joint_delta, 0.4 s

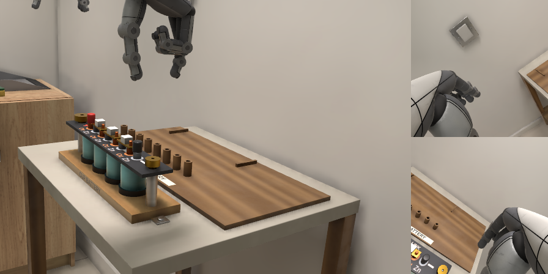R joints 127 98 -97 125 -85 74 -126, 458 -279 242, 0 0 -100, 100 -1 0, 31, tips 13 18 134, 16 83 135, 7 47 81, -11 44 72. L joints 77 90 -36 125 91 -92 57, 540 341 305, 0 0 -100, -100 0 0, 104, tips 9 10 133, 25 -112 135, 6 -113 135, -11 -113 131. Torso joints 587. Base. Camera 111 -868 343, 58 76 -28, 81 -59 7

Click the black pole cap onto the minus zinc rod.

done
